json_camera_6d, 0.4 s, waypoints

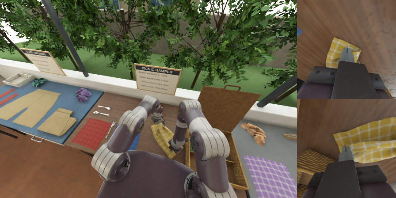R 197 410 809, 0 66 75, -50 -65 58, 3. L 79 236 989, 0 66 75, 86 -38 34, 2. Base. Head 15 48. Camera 955, 0 -67 -75
{"right": {"position": [0.197, 0.410, 0.809], "rotation": [-0.869, 0.373, -0.326, -0.496, -0.649, 0.577], "gripper": 0.003}, "left": {"position": [0.079, 0.236, 0.989], "rotation": [-0.506, -0.647, 0.570, 0.862, -0.377, 0.337], "gripper": 0.002}, "base": [0.000, 0.000, 0.000], "head": [0.262, 0.839]}

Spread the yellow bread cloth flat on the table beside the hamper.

{"right": {"position": [0.185, 0.440, 0.828], "rotation": [-0.869, 0.373, -0.327, -0.496, -0.652, 0.574], "gripper": 0.006}, "left": {"position": [0.071, 0.251, 0.997], "rotation": [-0.508, -0.647, 0.569, 0.862, -0.378, 0.338], "gripper": 0.000}, "base": [0.000, 0.000, 0.000], "head": [0.261, 0.839]}
